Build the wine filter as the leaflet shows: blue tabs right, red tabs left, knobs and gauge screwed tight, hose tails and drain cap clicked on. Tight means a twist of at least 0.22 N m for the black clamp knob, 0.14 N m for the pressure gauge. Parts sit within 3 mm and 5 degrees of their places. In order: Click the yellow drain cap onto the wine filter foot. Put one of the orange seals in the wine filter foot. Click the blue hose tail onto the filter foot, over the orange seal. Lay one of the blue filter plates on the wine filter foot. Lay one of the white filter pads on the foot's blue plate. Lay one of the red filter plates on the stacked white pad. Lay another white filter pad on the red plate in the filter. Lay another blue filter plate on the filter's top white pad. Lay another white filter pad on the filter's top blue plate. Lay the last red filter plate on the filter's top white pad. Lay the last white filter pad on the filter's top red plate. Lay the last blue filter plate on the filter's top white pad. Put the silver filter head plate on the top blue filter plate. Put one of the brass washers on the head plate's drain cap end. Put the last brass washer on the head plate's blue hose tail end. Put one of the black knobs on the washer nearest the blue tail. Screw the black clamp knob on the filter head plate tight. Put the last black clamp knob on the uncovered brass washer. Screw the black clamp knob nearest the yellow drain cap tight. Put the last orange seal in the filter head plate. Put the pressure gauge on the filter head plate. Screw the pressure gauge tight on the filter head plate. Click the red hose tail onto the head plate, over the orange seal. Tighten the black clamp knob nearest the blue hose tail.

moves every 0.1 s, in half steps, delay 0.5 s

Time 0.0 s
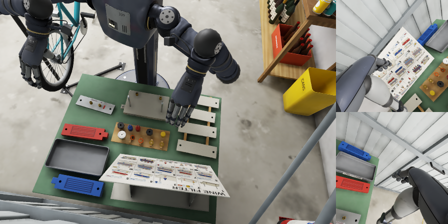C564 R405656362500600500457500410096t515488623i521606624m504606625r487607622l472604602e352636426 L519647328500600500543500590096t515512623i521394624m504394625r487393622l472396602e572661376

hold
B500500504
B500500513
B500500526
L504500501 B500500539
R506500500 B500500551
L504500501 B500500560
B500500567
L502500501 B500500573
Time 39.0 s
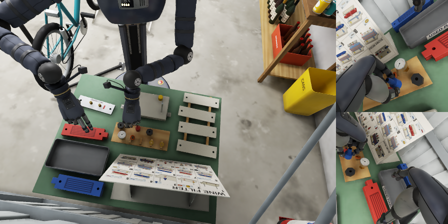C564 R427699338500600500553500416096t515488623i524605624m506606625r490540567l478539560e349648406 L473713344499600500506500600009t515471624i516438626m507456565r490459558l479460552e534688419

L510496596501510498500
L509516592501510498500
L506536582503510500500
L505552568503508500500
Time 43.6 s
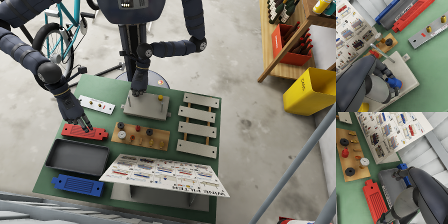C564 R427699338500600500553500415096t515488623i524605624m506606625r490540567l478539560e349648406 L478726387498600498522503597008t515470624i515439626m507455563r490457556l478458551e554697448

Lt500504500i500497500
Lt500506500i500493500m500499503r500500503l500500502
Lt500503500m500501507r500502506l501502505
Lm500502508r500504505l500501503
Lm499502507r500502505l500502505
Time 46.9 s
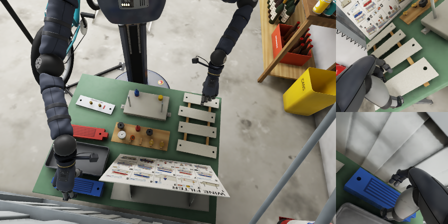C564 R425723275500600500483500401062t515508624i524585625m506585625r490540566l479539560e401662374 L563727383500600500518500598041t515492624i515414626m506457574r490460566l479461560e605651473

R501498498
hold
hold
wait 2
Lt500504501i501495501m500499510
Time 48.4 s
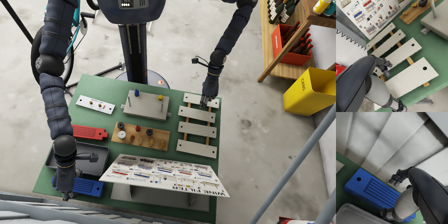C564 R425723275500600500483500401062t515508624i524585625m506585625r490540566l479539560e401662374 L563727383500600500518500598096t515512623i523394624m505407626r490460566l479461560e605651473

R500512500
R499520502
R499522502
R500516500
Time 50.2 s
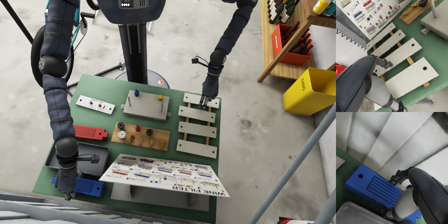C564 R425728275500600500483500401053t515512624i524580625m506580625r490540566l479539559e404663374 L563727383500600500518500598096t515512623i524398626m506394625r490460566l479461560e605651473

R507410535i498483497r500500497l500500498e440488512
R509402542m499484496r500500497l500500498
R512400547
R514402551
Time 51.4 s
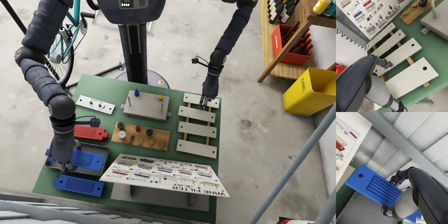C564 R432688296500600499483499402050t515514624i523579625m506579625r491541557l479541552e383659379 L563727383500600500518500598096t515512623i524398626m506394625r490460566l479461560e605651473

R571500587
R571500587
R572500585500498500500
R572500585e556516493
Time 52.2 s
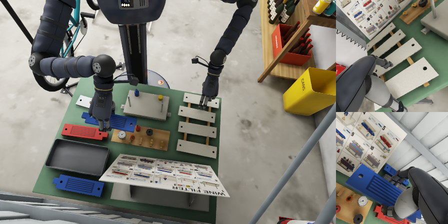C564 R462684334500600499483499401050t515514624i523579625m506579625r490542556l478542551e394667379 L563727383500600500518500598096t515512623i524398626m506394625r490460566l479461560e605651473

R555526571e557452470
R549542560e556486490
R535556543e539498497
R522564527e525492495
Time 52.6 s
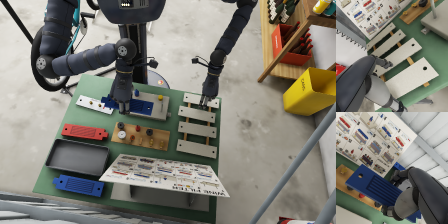C564 R477684352500600499484499401050t515514624i523579625m506579625r490542556l478542551e404657371 L563727383500600500518500598096t515512623i524398626m506394625r490460566l479461560e605651473

R510554513e514490496
R503536505e505492497
R499516502
hold
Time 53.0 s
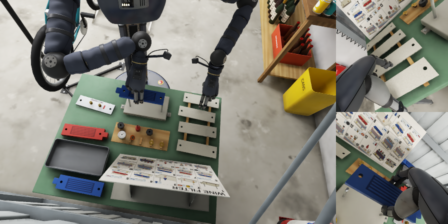C564 R488693365500600500484500401050t515514624i523579625m506579625r490542556l478542551e415651367 L563727383500600500518500598096t515512623i524398626m506394625r490460566l479461560e605651473

R500498500
hold
R500500500 Lt500497501i500501500m500503500
R500500500500498500500 Lt500489501i500509500m500512500
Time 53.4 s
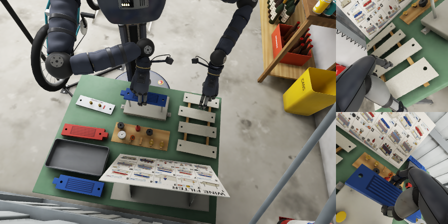C564 R489701367500600500484500401050t515514624i523579625m506579625r490542556l478542551e417650366 L563727383500600500518500598096t515512623i524398626m506394625r490460566l479461560e605651473

R498502499e501486496 L500502500t500489501m500512500
R498504499t501531492i500484497r500501500e502482494 Lt500487500i500506498m500512500
R499506502e502484494 Lt500489500i500508499m500511500
R499508502e503492497 L500504500t500493501i500502500m500504500r500500499l500500499
R500508500 L500508500t500497500i500502500m500502500r499500500l501500500
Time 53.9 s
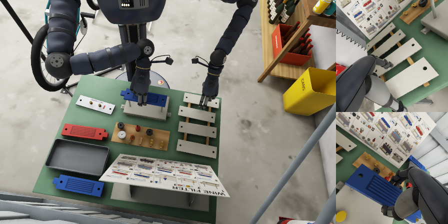C564 R489701367500600500484500401050t515514624i523579625m506579625r490542556l478542551e417650366 L563727383500600500518500598093t515508624i523403627m506398625r490460566l479461560e605651473

R500508500 L499516502t500494500i500503500m500503500r500500499
R499508502 L499522502t501482499i500510500m500509499r500500498l500500498
R500514500t504532493i498485498 L500520500t500498500i500502500m500502500r500500501l499500500
R500518500 L501514498t500501500i500502500m500502500r500500501l500500501
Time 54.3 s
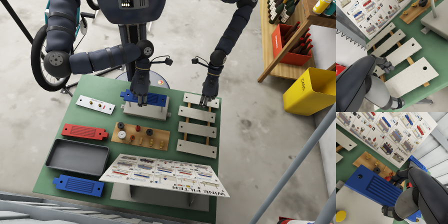C564 R489703367500600500485500401050t514514624i525579625m506579625r490543556l478542551e417647365 L563727383500600500518500598066t515493625i523412625m506413625r490460566l479461560e605651473

R499522502 Lt500498499i500502500m500502500
R497528500 L500506497t500491499i500505500m500505500r500500499l501500499
R497532500 Lt500490499i500505500r500500497l500500498
R499534502502498501500 Lt500489499m500505499l500500497
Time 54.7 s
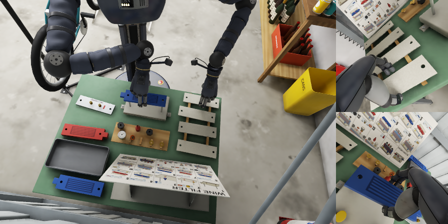C564 R489703367501600499484500401050t513514624i524579625m506579625r490543556l478542551e417647365 L563731384500600500518500598051t515484625i523418625m506418625r490460565l478461558e604654473

R499534502 Lt501488499i500506500m500505499r500500497
R500520497500500500500 Lt501487498m500506499r500499498l501499498
R500514500t502530493i499484497 L500496500t501485498i499506499r500499498
R500510500 L502492501
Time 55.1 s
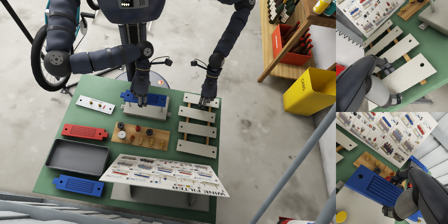C564 R489705367501600499484499401050t513514624i524578625m506579625r490543556l478542551e417648365 L563732384500600500518500598052t515485624i524418626m506418625r490460565l479461559e604654473

R500510500 L500486500t501484498i499508499m500508499r500499498l500500499
R500512500 L498482499t501483497l500500498
R500512500 L498480499t501481497i500509499m500509498
R500512500 L500478500
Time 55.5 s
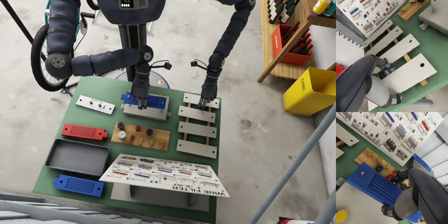C564 R489710367500600500485500401049t515515624i524579625m506579625r490543556l478542551e417651366 L563732383500600500518500598051t515485624i524418626m506418625r490459562l479460556e604654473

R500512500e504500501 L500482500t502479496i499510499m499510498r500500499l500499499
R500512500 L500490500
R500512500t500530493 L500496500t502477496i499511499m499511498r500500499
R500512500 Lt502476495i499512499r500499499l500500499
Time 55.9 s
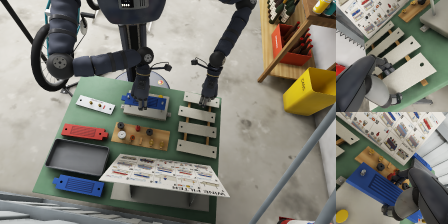C564 R489713367500600500485500401049t515515624i524579625m506579625r490543556l478542551e417652367 L563728383500600500518500598051t515484624i524418625m507418625r490458560l479460554e604652473

R500512500
R498512499 Lt502474494i499513498m500513497r499500499
R498512499 Lt502473494i499514498r499500499
R500512500 Lt502472494m500514497l500499499
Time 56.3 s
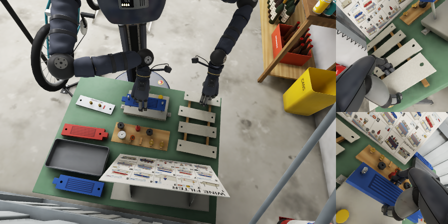C564 R489716367500600500485500401049t515515624i524579625m506579625r490543556l478542551e417653367 L563726383500600500518500598051t515484624i523419625m506419625r490458559l478459553e605651473

R500512500 Lt502471493i499515499r500499499
R500514500
R500514500
R500512500
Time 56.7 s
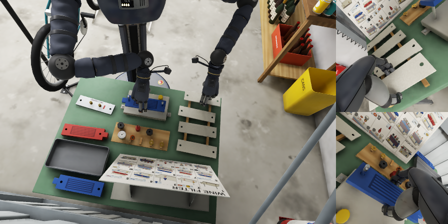C564 R489718367500600500485500401049t515515624i524579625m506579625r490543556l478542551e417654368 L563726383500600500518500598050t515484624i523419625m506419625r490458558l478459552e605651473

R500512500
R500512500
R500512500
R500512500t499530493
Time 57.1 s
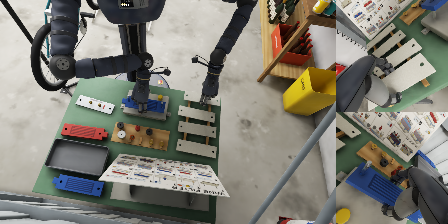C564 R489721367500600500485500401049t515515624i524579625m506579625r490543556l478542551e417655368 L563726383500600500518500598050t515484624i523419626m506419625r490457557l478458552e605651473

R500512500e503500500
R498512499
R500512500
R500512500
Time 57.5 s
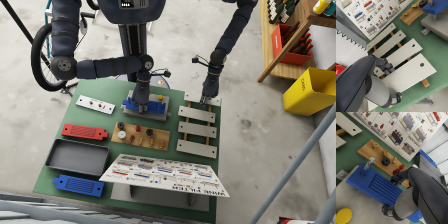C564 R489724367500600500485500401049t515515624i524579625m506579625r490543556l478542551e418657369 L563726383500600500518500598050t515484624i523419626m506419625r490457557l478458552e605651473

R500508500
R498504499
hold
hold
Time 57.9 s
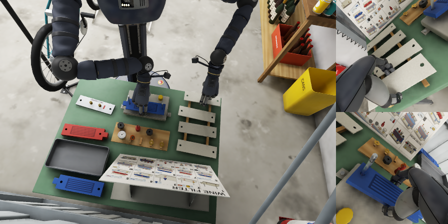C564 R489727367500600500484500401049t514515624i524579625m506579625r490543556l478542551e418658369 L563726383500600500518500598050t515484624i523419626m506419625r490457557l478458552e605651473

R500500500
hold
hold
R500502500500498500500
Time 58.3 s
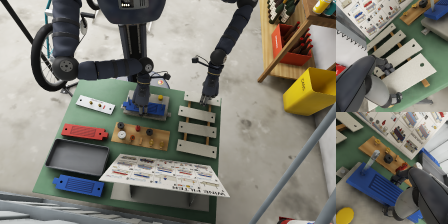C564 R489728367500600500485500401049t514515624i524579625m506579625r490543556l478542551e418658370 L563726383500600500518500598050t515484624i523419626m506419625r490457557l478458552e605651473

R500504500t499524495i499488498m500488497
Rt499509499i500495500m500495499 Lt501470493i499515498r500500499
R500502500500500500500t500499500i500501500m500501500
Rt500498500i500502500m500502500
Rt500498500i500503500m500503500
Rt500497500i500504500m500504500
R497502500t500489500i500511500m500512500r500498504l500500502
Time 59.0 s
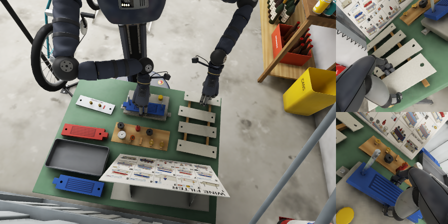C564 R489728367500600499485500401049t514515624i524579625m506579625r490543556l478542551e418659370 L563726383500600500518500598050t515484624i523419626m506419625r490457557l478458552e605651473

Rt501488500i500512500m500513500r500499503l500499503
Rt501490500i500507500m500511500r500497504l501497504
Ri500499500m500502500r500499505l501498505
Rt501499500m500496500l500500503
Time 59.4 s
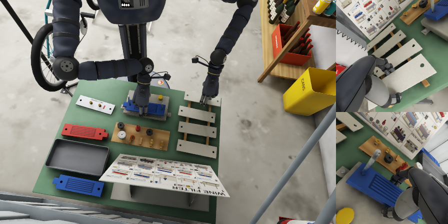C564 R489728367500600499485499401055t514512624i524581625m506581625r490543556l478542551e418659370 L563726383500600500518500598050t514484624i523419626m506419625r490457556l478458551e605651473

Rt501501500r500501503l500500503
Rt501502500r500500502
Rt500503500r500500502 Lt503470493m500515497
Rt500503500l501500501 L500498500
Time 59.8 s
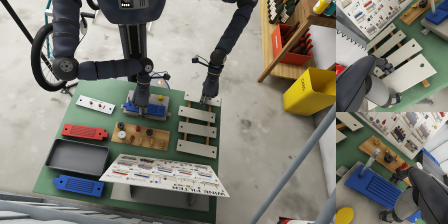C564 R489728367500600500485500401079t515500624i524593626m506595625r490540561l479539555e418659370 L563726383500600500518500598050t514484624i523419626m506419625r490457556l478458551e605651473

Rt500503500r500500501 L500488500
R500498500t500503500l500500501 L497472500
R500486500 L491452498
R498470499 L484438497
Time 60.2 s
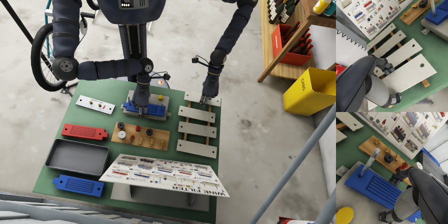C564 R489728367500600500485500401075t515500624i524590626m506590625r490540565l478539559e418659370 L563726383500600500518500598050t514484624i523419626m506419625r490457556l478458551e605651473

R494444498e493470486 L473428495
R488422495e489458482 L462426492
R479410490e474452481 L449432488t504470492m499515496e499508470
R468412486e462450483 L438440484
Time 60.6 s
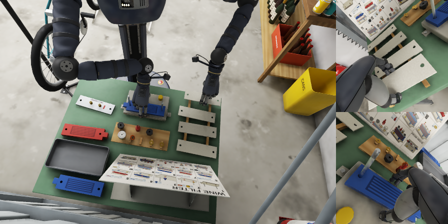C564 R489728367500600500485500401072t515503624i524590626m506590625r490540566l479539560e418658370 L562722383500600500518500598050t514484624i524419626m507419625r490457556l478458551e606648473

R451424477 L428448483
R437440470502498501500 L421456482
R423462464 L416462481
R416484460500498500500e402470516 L415466480
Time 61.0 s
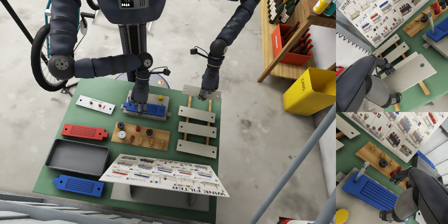C564 R487715366500600499485499401071t515504624i524590626m506590625r490540566l478539560e415651366 L556707382500600500518500598050t514484624i524419626m507419625r490457556l478458551e607646470

R411504456e400472525 L412470480
R410518457t500504500i500497500m500497500 L412472480499500502500
R412530459i500496500m500495500 L412472480
R413536460500498500500t500502500i499500500m500499500 L413474481
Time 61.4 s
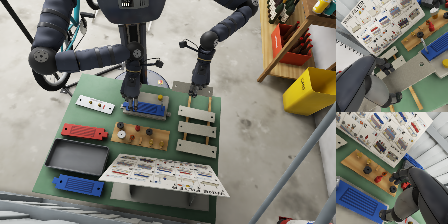C564 R476700361500600500486500401071t515504624i524590626m506590625r490540566l478539560e399641366 L540696378500600500518500598050t516484624i523419626m506419625r490457556l478458551e601658457

R415540461t500509500i499497500m500497500r500500499l501500499e428490544 L415478480
R416540460t499501500i500498500m500499500r500499500l501500500 L416486481
R416538460t500506500i500497500m500496500r500500499l500500499 L422500483t501471493
R416540460t500497500i501500500m500499500r500500501l500500501 L431516486
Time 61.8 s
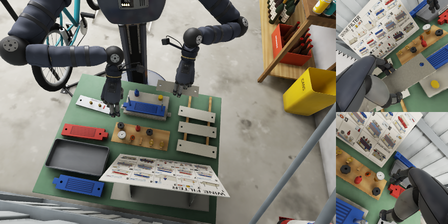C564 R457701352500600500486500401068t515506624i524588626m506589625r490540566l478539560e379638373 L522690374499600499518501598050t516484624i523419626m506419625r490457556l478458551e589668438

R421542464500498500500 L442532488
R431544467m500501500 L455544491
R449546477e486502517 L471550494499500502500e484516507
R468546486l500500499e497506503 L483552496e494514513
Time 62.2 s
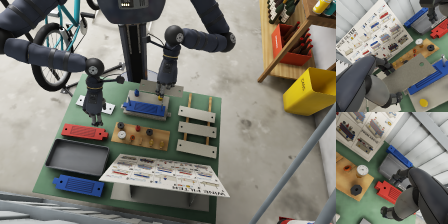C564 R439710343500600500487500401060t515511624i523585626m506586625r490540566l479539559e364636383 L503686370499600499518501598050t516484624i523419626m506419625r490457556l478458551e574673422

R484536491 L493544499
R495524496 L497532500
R500510500 L500514500
L500504500
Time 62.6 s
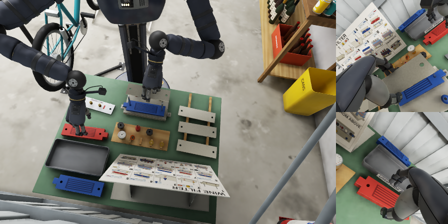C564 R422719336500600500488500401061t515509624i524585626m506585625r490540567l479539560e358636389 L492693368499600500518501598050t515484624i523419626m506419625r490457556l478458551e566677420

hold
hold
R500504500 L500502500500498500500
R500510500 L500504500
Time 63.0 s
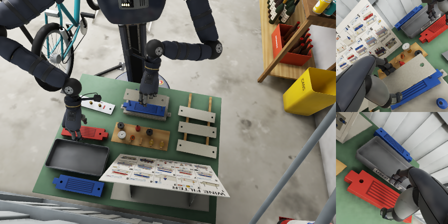C564 R419726334500600500488500401062t515509624i524585626m506585625r490540567l479539559e358638389 L490701367499600499518501598050t515484624i523419626m506419625r490457556l478458551e566679422

R500518500 L502506501
R500522500 L502506501
R500518500 L500508500
R500512500t500505500i500496500m500496500 L500508500
Rt500506500i500495500m501495500 L501508498
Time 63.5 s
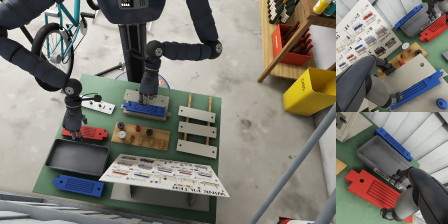C564 R419727334500600500488500401062t515509624i524585626m506585625r490540567l479539559e358638389 L490702367499600499517501599050t515484624i523419626m506419625r490457556l478458551e566680423

L500510497
R502512501t500499500i500495500 L501512498
Ri499500500m500499501 L501512498
R500510503t500511499i499495499m500497500r500500498l500500499 L500512500
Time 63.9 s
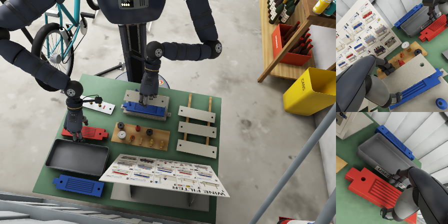C564 R419730334500600499488499401061t515509624i524585626m506585625r490540567l479539559e359640389 L490704368499600499517501599050t515484624i523419626m506419625r490457556l478458551e566680424

Rt501525497i499491499m500493499r500500497l501500497 L498514499
R500498500t502532494i499485498m500487497r500500497 L498512499
R499492502r500500497l501501497 L500512500
R498486499t502530493i499482497m499484496r500500497 L500512500
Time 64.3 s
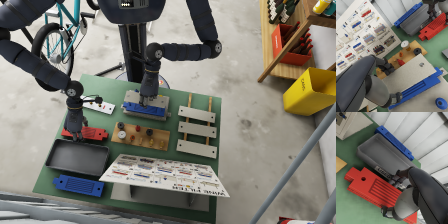C564 R420730334500600498488498401054t515511624i524580626m506580625r490540567l479539559e360641388 L490706367499600499517502599050t515484624i523419626m506419625r490457556l478458551e566681425

R500480500r500500497l500500498 L500512500
R500476500r500500497l500500498 L500512500
R500478500 L500512500
R500482500t503531492i498483497r500501497l500501498 L500512500
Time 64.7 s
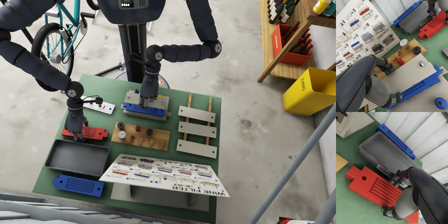C564 R420731334500600500488500401051t515515624i524580625m507580625r490540564l479539557e360641388 L490708367499600499517501599050t515484624i523419626m506419625r490457556l478458551e566681425

R502488501 L500512500
L502514501
Rr499501499l500501499 L502514501
L499512502
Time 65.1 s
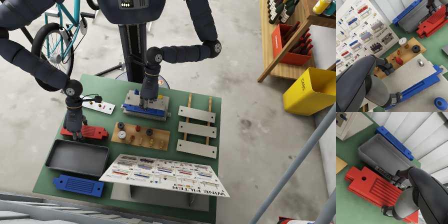C564 R419727334500600500488500401050t515514625i524579625m506580625r490540560l479540554e358638389 L490711367499600499517501599050t515484624i523419626m506419625r490457556l478458551e566682427

L499512502
Rr500501499 L500512500
L500512500
L500512500
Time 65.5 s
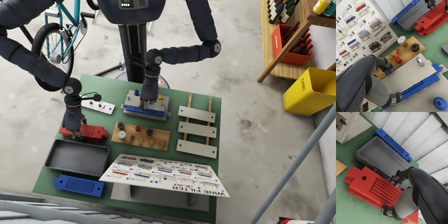C564 R420725334500600500488500401050t515515624i523580625m506580625r490541558l479541552e358638390 L490714367499600499517501599050t515484624i523419626m506419625r490457556l478458551e566683428

L500512500
L502512501
L502512501
L500512500e503498500
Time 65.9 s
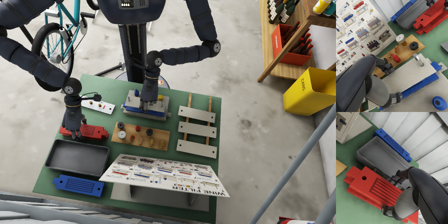C564 R419725334500600500488500401050t515515624i523580625m506580625r490542557l478542552e358638390 L490717367499600499517501599050t515484624i523419626m506419625r490457556l478458551e566684429

L500512500
L500512500
L500514500
L500512500
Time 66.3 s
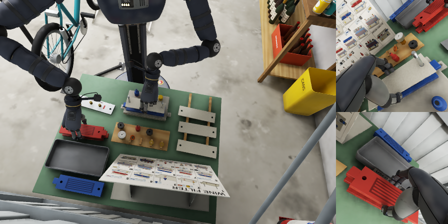C564 R419725334500600500488500401050t515515624i523580625m506580625r490542556l478542551e358638390 L490719367499600499517501599050t515484624i523419626m506419625r490457556l478458551e566684430

L500512500
L502512501
L502512501
L500508500
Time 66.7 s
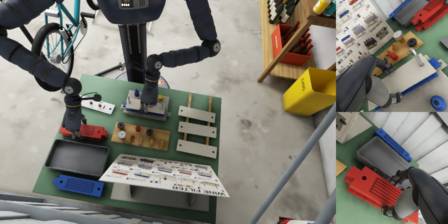C564 R420725334500600500488500401050t515515624i523580625m506580625r490542556l478542551e358638390 L490722367499600499517501599050t515484624i523419626m506419625r490457556l478458551e566684430

L499504502t500471493m500514497
L499502502
hold
hold
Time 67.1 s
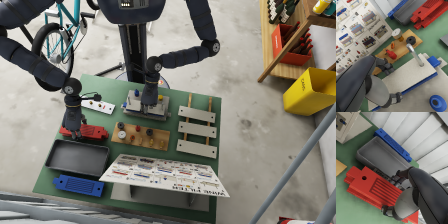C564 R420725334500600500488500401050t515515624i523580625m506580625r490542556l478542551e358638390 L490725367499600499517501599050t515484624i523419626m506419625r490457556l478458551e566685431

hold
R500490500 Lt501485498i499508499m500508499
R502478501 L500496500t501500500i500501500m500501500
R509460505 L502484501t500501500i500498500m500499500
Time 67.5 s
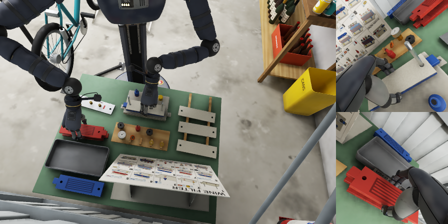C564 R420725334500600500488500401050t515515624i523580625m506580625r490542556l478542551e358638390 L490726367499600499517501599050t514484624i523419626m506419625r490457556l478458551e566685432

R519446508t501531492r500501499l500500499e497478497 L504468501t500502500i500497500m500497500
R538442517e509482487 L516446500t499502500i500496500m500496500
R557446525e521490476 L528430498t500509500i500493500m500493500r500501502l500500501
R576458534e537500463 L551434496t500507500i500496500m500496500r500500504l501503503
R585468539500502500500e553508453 L569452496501502498500t501503500i500502500m500501500r500501504l500501503
